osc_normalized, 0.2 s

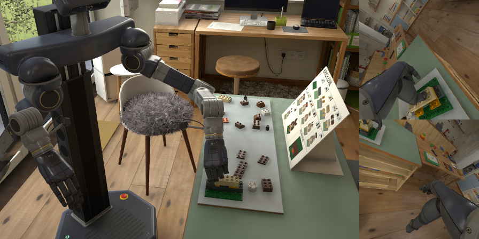R 333 -330 895, 0 0 -100, 100 1 0, 96, tips 15 -12 123, 21 106 124, 4 106 125, -13 107 122, -28 104 102. L 594 55 835, 17 10 -98, -52 85 0, 24, tips 15 -19 124, 15 -74 125, 6 -43 74, -10 -40 66, -21 -39 59. Base. Camera 1083 -692 1601, -56 65 -51, 76 65 0

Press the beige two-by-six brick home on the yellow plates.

[-0.003, -0.001, 0.001, 0.000, 0.000, 0.000, -1.00, 0.000, 0.000, 0.000, 0.000, 0.000, 0.000, 0.000, 0.000, 0.000, 0.000, 0.000, 0.000, 0.000, 0.000, 0.000, 0.002, 0.006, -0.057, 0.000, 0.000, 0.000, 0.51, 0.000, 0.000, 0.000, 0.000, 0.000, 0.000, 0.000, 0.000, 0.000, 0.000, 0.000, 0.000, 0.000, 0.000, 0.000, 0.000, 0.000, 0.000]
